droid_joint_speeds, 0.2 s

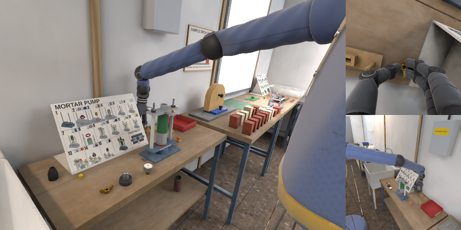R joints 80 21 -115 39 -62 22 11, 986 -327 25, -3 12 -99, -22 97 13, 9, tips 0 -17 176, 15 14 178, -15 15 178. Torso joints 804. Base. Camera 149 402 528, 59 -74 -33, -76 -65 9

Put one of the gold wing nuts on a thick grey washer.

[0.05, 0.08, 0.04, 0.14, -0.03, -0.06, 0.03, 1.00, 0.000, 0.000, 0.000, 0.000, 0.000, 0.000, 0.000, 0.000, 0.000, 0.001, 0.000, 0.000, 0.00]
